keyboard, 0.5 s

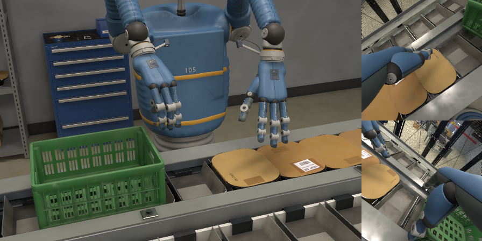R -75 606 1482, 2 100 -4, 45 -4 -89, 150, tips 26 -13 198, 37 162 200, 7 163 200, -22 164 194. L 266 655 1558, -19 93 32, -14 -35 93, 63, tips 110 -142 137, 57 -225 159, 10 -238 170, -37 -220 167. Camera 876, -1 39 92, 100 3 0

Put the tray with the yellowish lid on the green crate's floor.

R> d101 f35 w48 k2 q13 l1 L> a17 f10 s41 i8 e4 j6 x1 thumb 5 4 2 index 0 5 5 middle 0 -1 -1 ring 0 -4 -5
